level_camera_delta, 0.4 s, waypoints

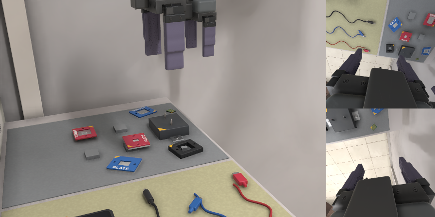R 85 224 964, 0 100 0, -33 0 94, 94. L -6 153 617, 0 100 0, -33 0 94, 94. Camera 385, -1 38 93, 100 4 0

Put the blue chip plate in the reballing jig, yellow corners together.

R500524500500500500500 L500525501
